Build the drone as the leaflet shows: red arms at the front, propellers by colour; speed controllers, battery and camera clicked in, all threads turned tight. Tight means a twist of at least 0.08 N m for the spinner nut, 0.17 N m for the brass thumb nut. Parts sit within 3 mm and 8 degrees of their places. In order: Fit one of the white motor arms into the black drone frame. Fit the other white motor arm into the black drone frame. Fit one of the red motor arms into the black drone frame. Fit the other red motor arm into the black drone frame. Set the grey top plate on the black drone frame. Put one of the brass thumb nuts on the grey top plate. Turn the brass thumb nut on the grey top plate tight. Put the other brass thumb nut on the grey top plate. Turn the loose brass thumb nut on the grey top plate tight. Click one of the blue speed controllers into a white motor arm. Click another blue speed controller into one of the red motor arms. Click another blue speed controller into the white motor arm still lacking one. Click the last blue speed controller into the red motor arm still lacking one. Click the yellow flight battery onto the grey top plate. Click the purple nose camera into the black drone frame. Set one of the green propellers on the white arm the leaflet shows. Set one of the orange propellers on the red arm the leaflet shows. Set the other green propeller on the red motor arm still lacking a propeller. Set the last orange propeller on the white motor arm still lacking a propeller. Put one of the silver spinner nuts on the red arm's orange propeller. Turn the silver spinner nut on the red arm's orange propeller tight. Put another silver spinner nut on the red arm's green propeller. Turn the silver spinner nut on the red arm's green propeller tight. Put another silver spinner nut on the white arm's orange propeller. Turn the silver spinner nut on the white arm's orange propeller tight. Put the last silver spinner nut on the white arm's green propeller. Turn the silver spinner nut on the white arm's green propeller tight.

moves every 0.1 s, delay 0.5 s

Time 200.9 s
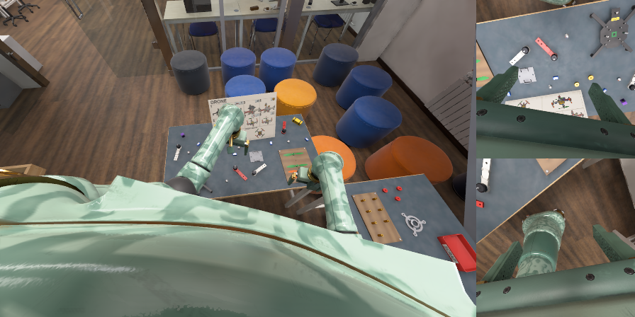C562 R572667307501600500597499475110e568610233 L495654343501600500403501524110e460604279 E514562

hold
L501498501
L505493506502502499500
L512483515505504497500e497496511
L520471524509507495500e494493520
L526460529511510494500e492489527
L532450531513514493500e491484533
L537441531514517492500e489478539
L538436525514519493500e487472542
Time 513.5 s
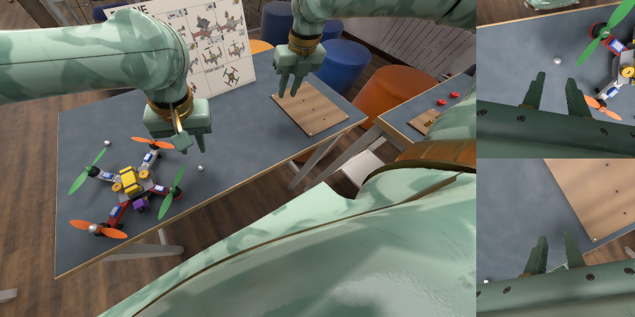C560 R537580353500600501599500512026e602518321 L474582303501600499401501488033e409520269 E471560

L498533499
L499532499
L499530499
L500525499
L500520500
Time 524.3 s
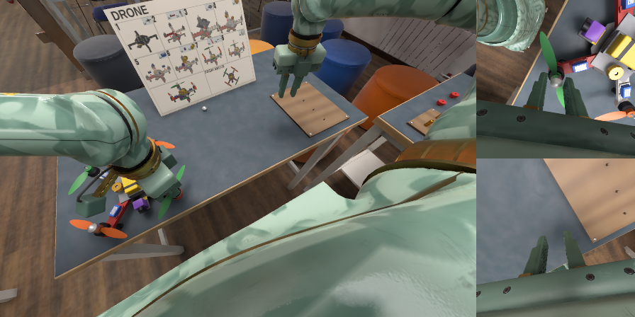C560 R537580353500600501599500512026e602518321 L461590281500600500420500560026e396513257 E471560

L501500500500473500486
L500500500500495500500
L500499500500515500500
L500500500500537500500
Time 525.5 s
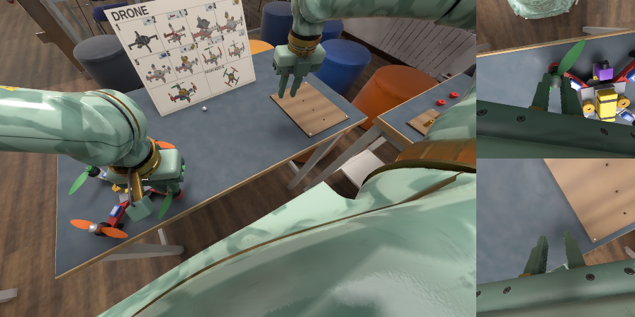C560 R537580353500600501599500512026e602518321 L461590281501600500400501499017e399506257 E471560

L501500499500520499500
L501500499500520499500
L501500499500523500500
L501500499500537500500
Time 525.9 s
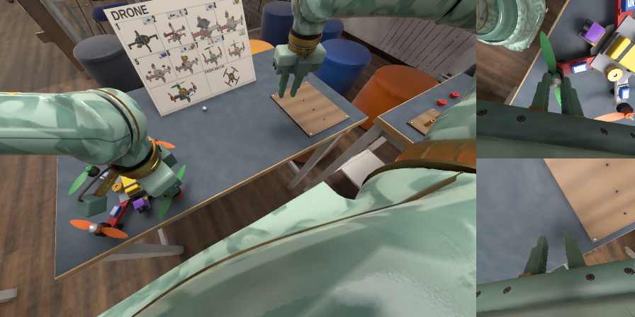C560 R537580353500600501599500512026e602518321 L461590281500600499430501571017e396515257 E471560

L501500499500552500500e494523500
L501500499500560500500
L501500499500561500500
L501500499500561499500
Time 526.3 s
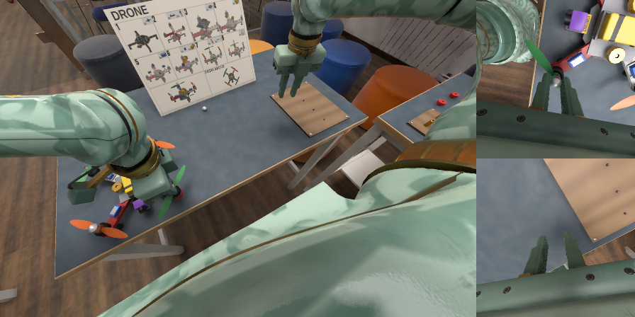C560 R537580353500600501599500512026e602518321 L461590281501600500455501589017e394518257 E471560

L501500499500561499500
L501500499500562500500e499525500
L501500499500562500500
L501500499500561500500
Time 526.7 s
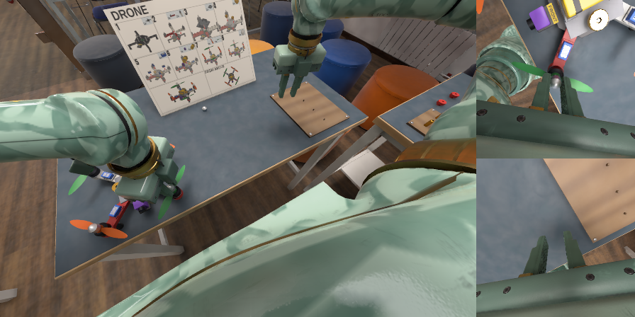C560 R537580353500600501599500512026e602518321 L461590281500600500521500598017e393526258 E471560

L500500499500561500500
L500500499500562500500e503526498
L500500499500562500500
L500500500500562500500
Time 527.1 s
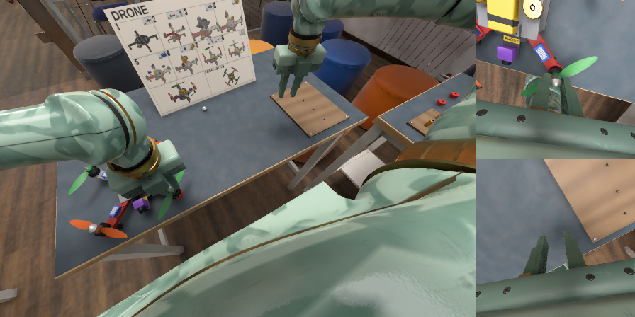C560 R537580353500600501599500512026e602518321 L461590281500600500589500545017e392535258 E471560

L500500500500558500500
L500500500500545500500e505520499
L500500500500530500500
L500500500500515499500
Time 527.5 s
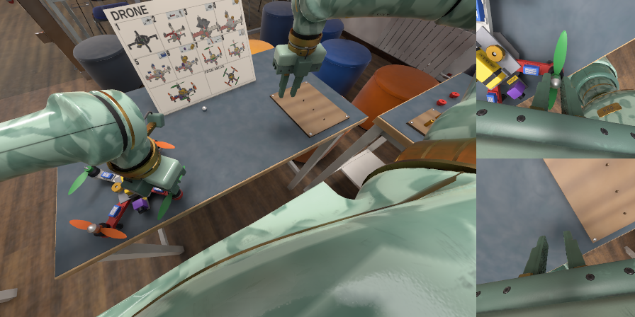C560 R537580353500600501599500512026e602518321 L461590281500600500591500458017e393545257 E471560

hold
hold
L500500500500490500510
L500500500500479500509
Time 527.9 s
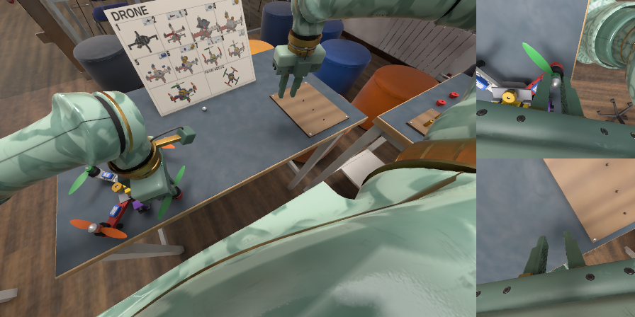C560 R537580353500600501599500512026e602518321 L461590281500600500533500405017e395554257 E471560

L500500500500462500500
L500499499500447500500
L500499499500440500500e496476502
L500499500500439500500
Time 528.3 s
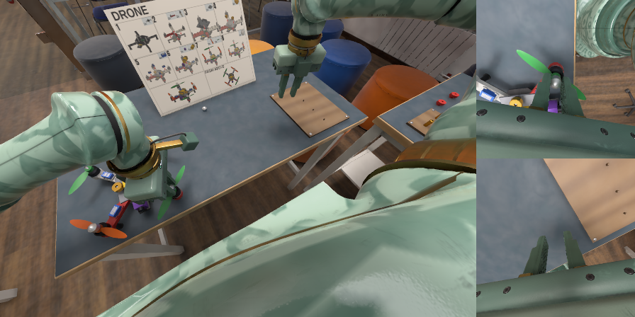C560 R537580353500600501599500512026e602518321 L461590281501600500519499402017e395556257 E471560

L500499500500439500500e497479501
L500499500500439500500
L500499499500439500500
L500499499500439500500
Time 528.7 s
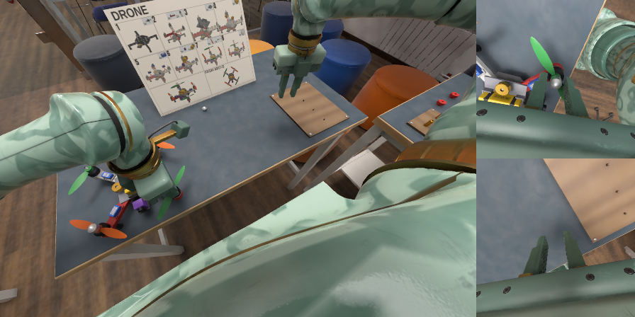C560 R537580353500600501599500512026e602518321 L461590281501600500565499424026e394549257 E471560

L500499499500439500500e500479500
L500499499500439499500
L500500500500438499500
L500500500499438500500
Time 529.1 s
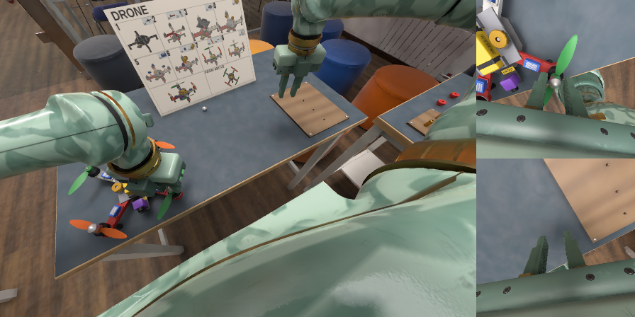C560 R537580353500600501599500512026e602518321 L461590281500600500600500504026e392540257 E471560

L501499500499439500500
L501499499500439500500
L500499499500439500500
L500499499500439500500e504481499
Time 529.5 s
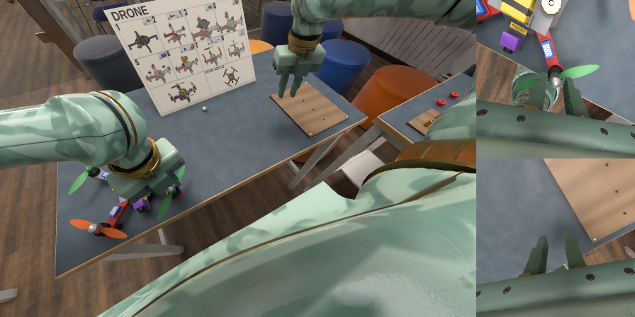C560 R537580353500600501599500512026e602518321 L461590281501600500560500580026e392531257 E471560

L500499500500439500500
L500500500499438500500
L500499499500438500500
L500499499500439500500
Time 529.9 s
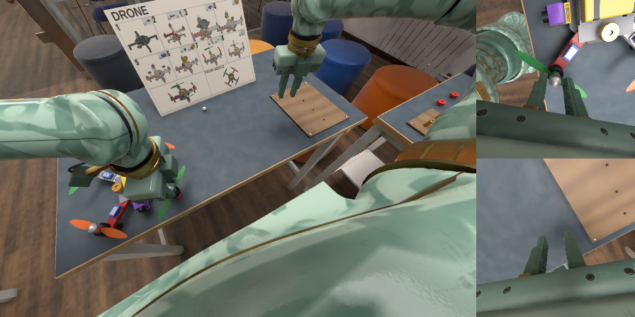C560 R537580353500600501599500512026e602518321 L461590281501600500475500597026e394520258 E471560

L500499499500439499500
L500500500500442499500
L500500500500455500500
L500499499500472500485
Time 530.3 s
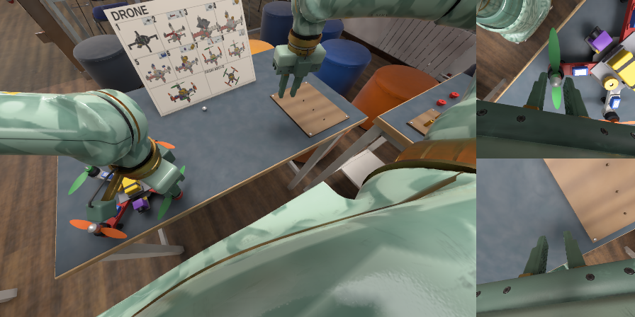C560 R537580353500600501599500512026e602518321 L461590281500600500409500540026e397511257 E471560

L500499499500494500500
L501499499500515500500
L501500500500537500500
L500500500500553500500e487523502
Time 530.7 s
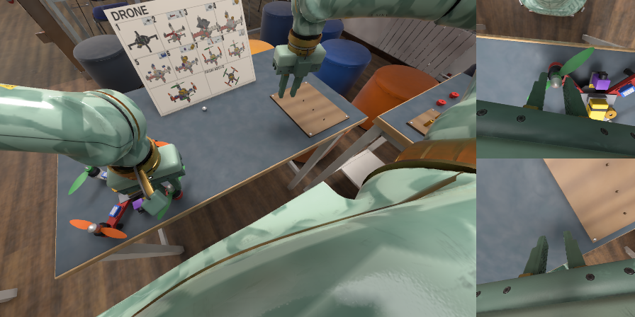C560 R537580353500600501599500512026e602518321 L461590281501600500411501455026e401501256 E471560

L500500500500560500500
L500500500500561500500
L500500500500562500500
L500500500500562500500
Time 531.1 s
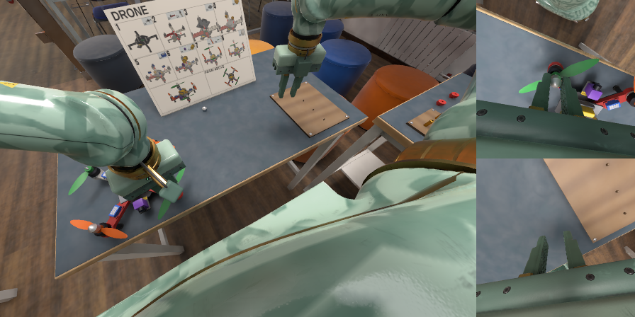C560 R537580353500600501599500512026e602518321 L461590281500600500418500443017e403499256 E471560

L500500500500562500500e491525501
L500500500501561500500
L500500499501561500500
L500500499500561500500
